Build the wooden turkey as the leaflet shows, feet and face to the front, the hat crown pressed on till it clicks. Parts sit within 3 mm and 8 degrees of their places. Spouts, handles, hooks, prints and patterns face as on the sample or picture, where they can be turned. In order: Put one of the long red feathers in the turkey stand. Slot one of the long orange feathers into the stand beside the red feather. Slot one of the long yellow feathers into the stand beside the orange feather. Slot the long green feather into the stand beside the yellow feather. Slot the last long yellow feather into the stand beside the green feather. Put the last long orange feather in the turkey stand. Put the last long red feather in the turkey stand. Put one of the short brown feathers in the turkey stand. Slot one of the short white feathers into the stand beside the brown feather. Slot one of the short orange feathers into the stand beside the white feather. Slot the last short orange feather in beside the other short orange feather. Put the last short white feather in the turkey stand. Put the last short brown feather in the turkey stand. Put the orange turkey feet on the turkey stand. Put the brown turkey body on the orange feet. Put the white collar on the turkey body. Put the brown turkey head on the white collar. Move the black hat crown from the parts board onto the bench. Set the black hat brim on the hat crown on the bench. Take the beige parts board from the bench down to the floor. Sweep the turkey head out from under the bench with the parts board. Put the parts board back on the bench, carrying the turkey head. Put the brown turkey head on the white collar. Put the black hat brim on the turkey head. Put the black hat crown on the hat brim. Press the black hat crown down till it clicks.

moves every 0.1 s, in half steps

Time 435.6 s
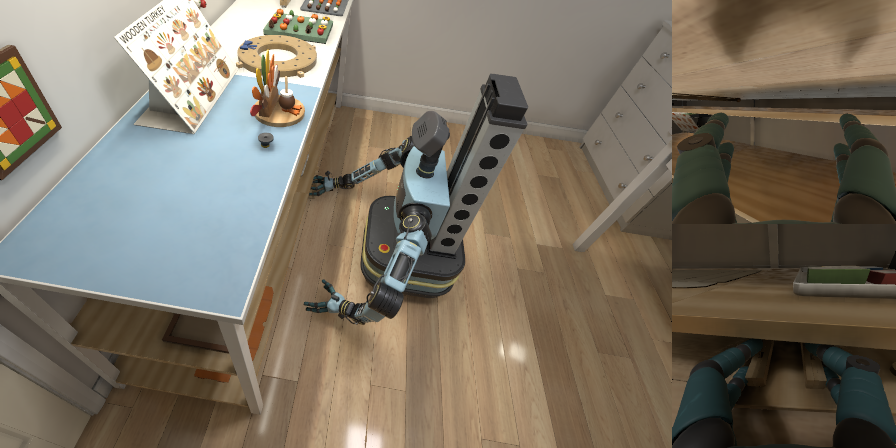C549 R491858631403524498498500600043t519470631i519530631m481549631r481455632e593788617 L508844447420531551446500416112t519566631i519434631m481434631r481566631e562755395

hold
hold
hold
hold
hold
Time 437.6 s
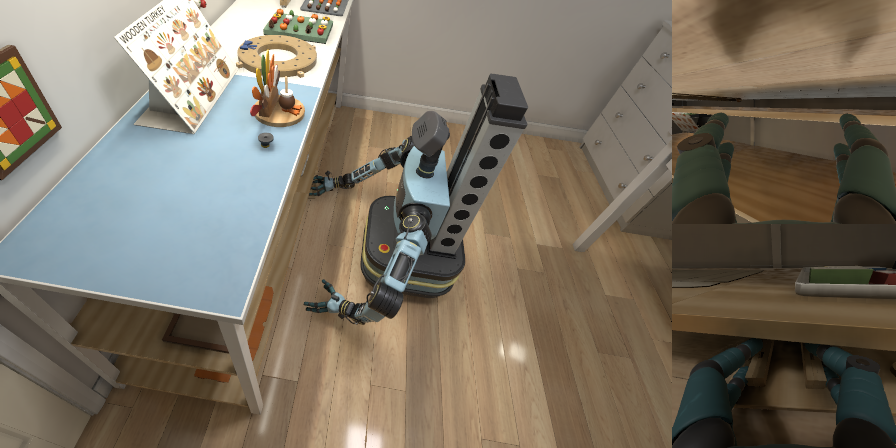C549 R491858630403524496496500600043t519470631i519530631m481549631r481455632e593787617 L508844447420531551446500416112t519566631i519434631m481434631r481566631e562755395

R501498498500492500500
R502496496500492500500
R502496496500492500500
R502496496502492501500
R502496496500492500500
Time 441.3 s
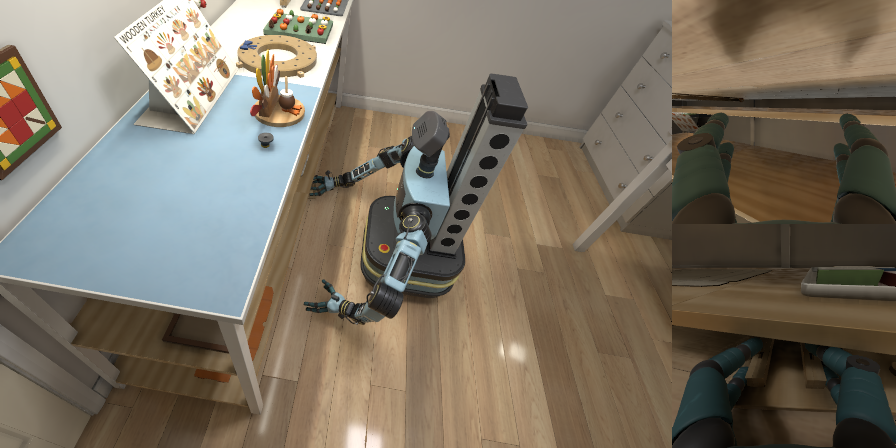C549 R491857630403524490489500599043t519470631i519530631m481549631r481455632e591786618 L508844447420531551446500416112t519566631i519434631m481434631r481566631e562755395

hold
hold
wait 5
R500496494
R498496488
R499498482
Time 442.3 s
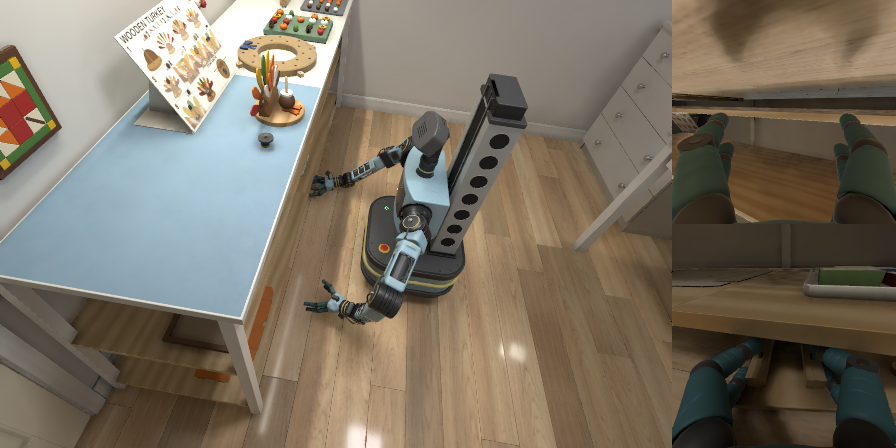C549 R491857629403524490489500599043t519470631i519530631m481549631r481455632e591786618 L508844447420531551446500416112t519566631i519434631m481434631r481566631e562755395

R497498481
R498498480
R498496480502496501500
R498496480
R499496478
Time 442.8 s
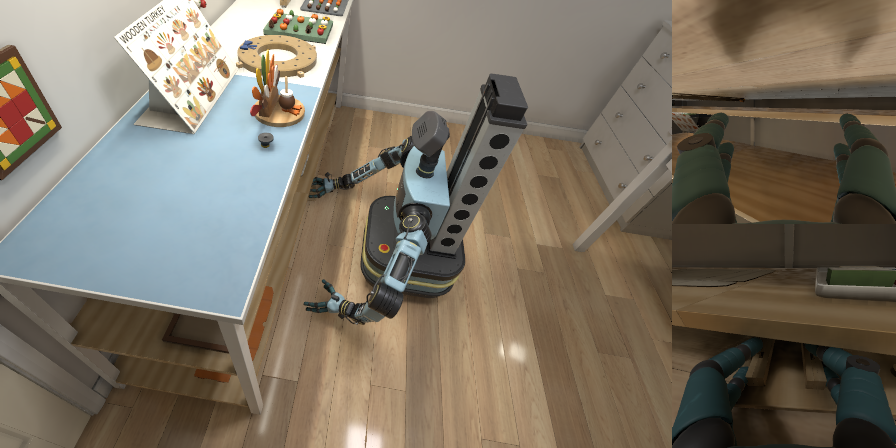C549 R491857625403524490490500599043t519470631i519530631m481549631r481455632e593787618 L508844447420531551446500416112t519566631i519434631m481434631r481566631e562755395

R499498478
R499498478
R497496477
R497496477
R499496478
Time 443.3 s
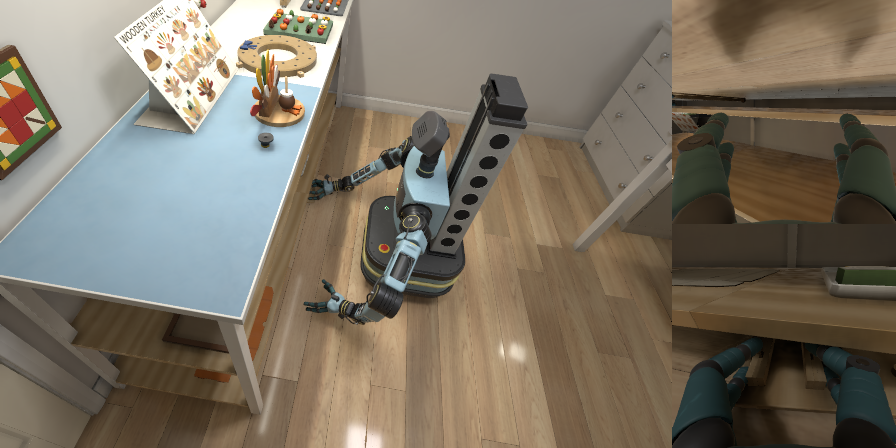C549 R490858621403524491490500600043t519470631i519530631m481549631r481455632e594788617 L508844447420531551446500416112t519566631i519434631m481434631r481566631e562755395

R498496480
R498496484
hold
hold
hold
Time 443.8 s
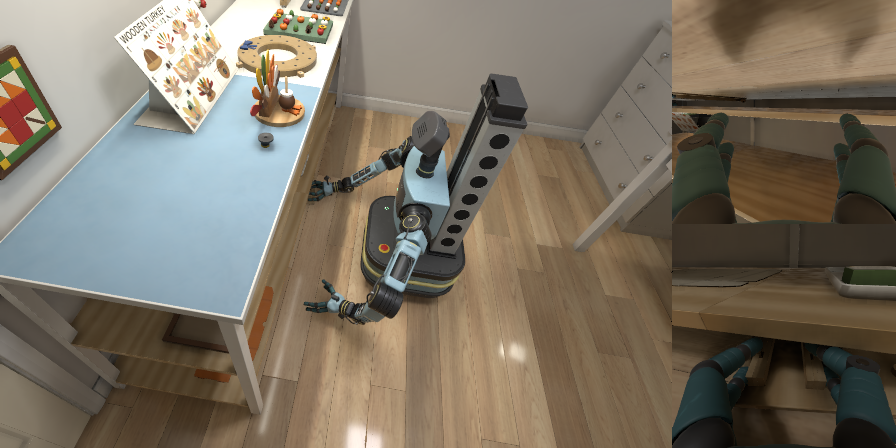C549 R490858619403524491490500600043t519470631i519530631m481549631r481455632e594788617 L508844447420531551446500416112t519566631i519434631m481434631r481566631e562755395

hold
R501496498
R501496498500494500500
hold
hold
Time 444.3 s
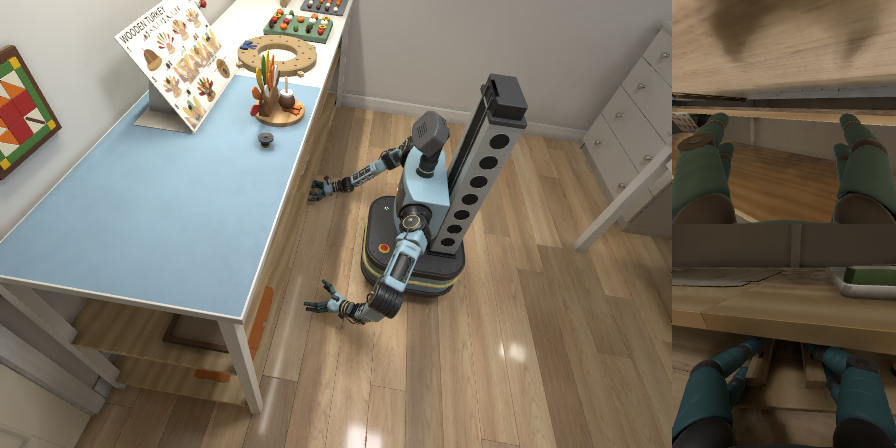C549 R490858619403524490489500599043t519470631i519530631m481549631r481455632e594788617 L508844447420531551446500416112t519566631i519434631m481434631r481566631e562755395

hold
hold
hold
hold
hold
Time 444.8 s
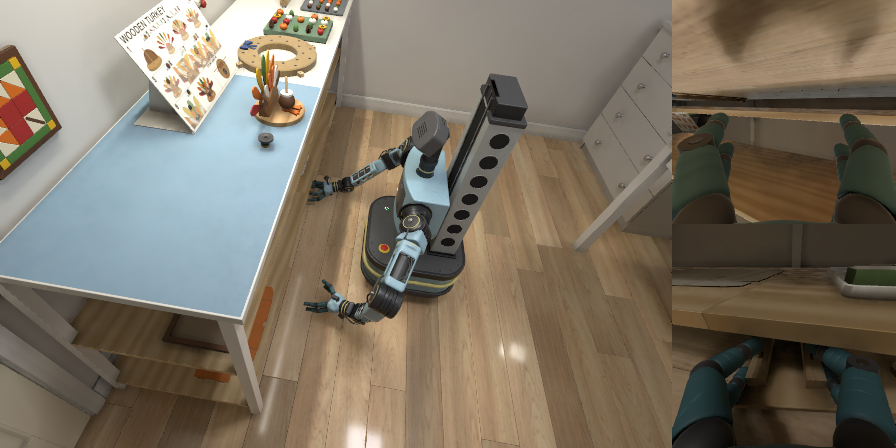C549 R490857619404524489489500599043t519470631i519530631m481549631r481455632e594788617 L508844447420531551446500416112t519566631i519434631m481434631r481566631e562755395

hold
hold
hold
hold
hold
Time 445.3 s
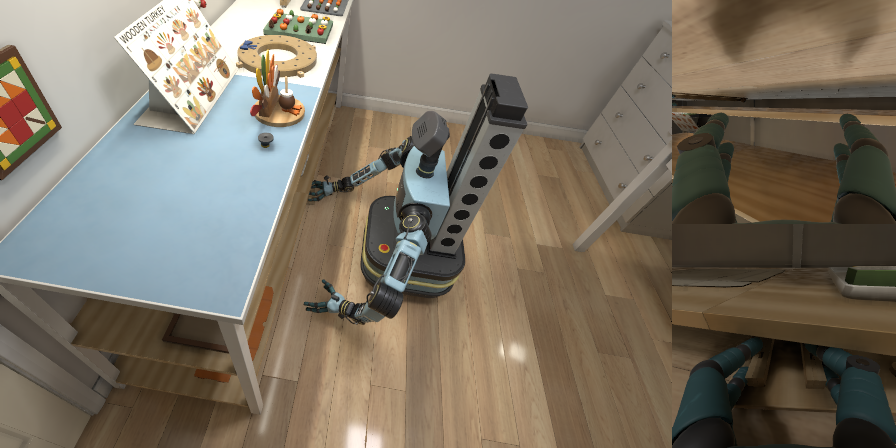C549 R490857619404524489488500599043t519470631i519530631m481549631r481455632e594788617 L508844447420531551446500416112t519566631i519434631m481434631r481566631e562755395

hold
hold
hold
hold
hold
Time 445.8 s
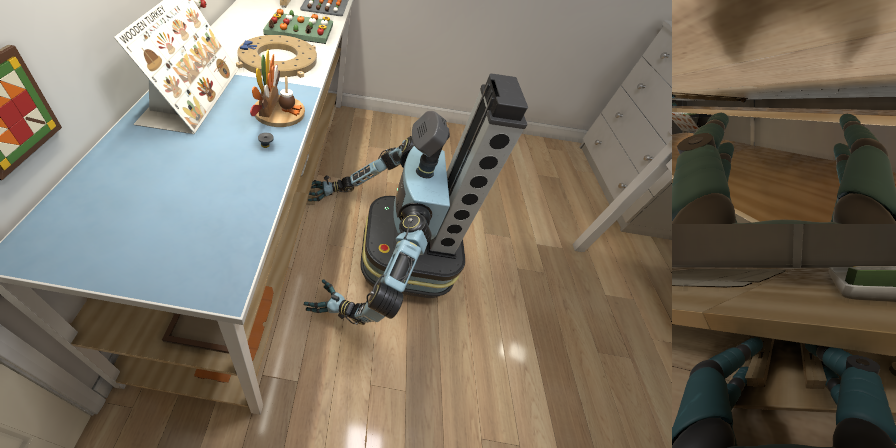C549 R490857619404524488488500599043t519470631i519530631m481549631r481455632e594788617 L508844447420531551446500416112t519566631i519434631m481434631r481566631e562755395

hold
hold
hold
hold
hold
